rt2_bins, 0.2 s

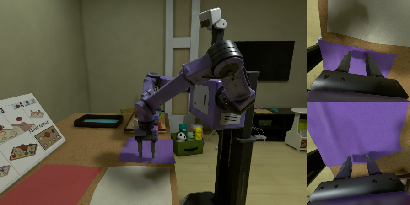R 424 35 29, 0 0 -100, 98 -21 0, 44. L 466 229 29, -1 0 -100, 98 -21 -1, 44. Base. Camera 547 900 410, -16 -96 -22, -99 17 -1

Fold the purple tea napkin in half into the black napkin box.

0 128 128 123 128 128 128 137 128 128 122 128 128 128 135 128 128 128
